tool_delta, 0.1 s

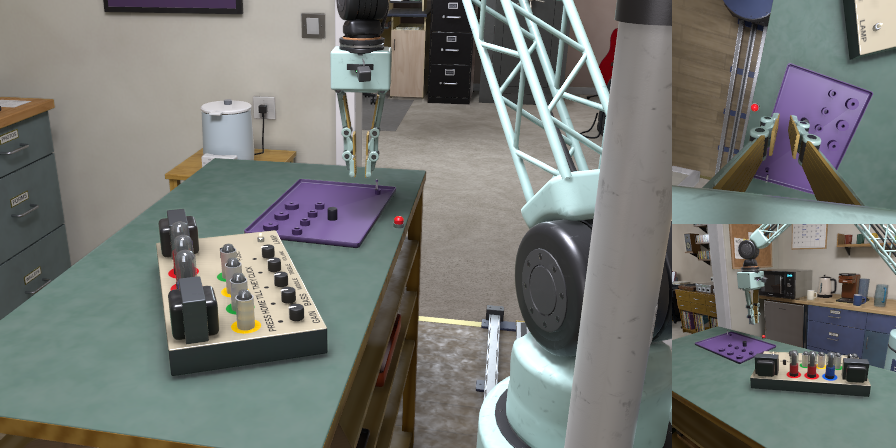R 49 459 1508, 0 100 -2, -99 0 11, 20. Base. Camera 595, 0 37 93, 100 1 0

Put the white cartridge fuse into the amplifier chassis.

R444495505500498503500 B500500500
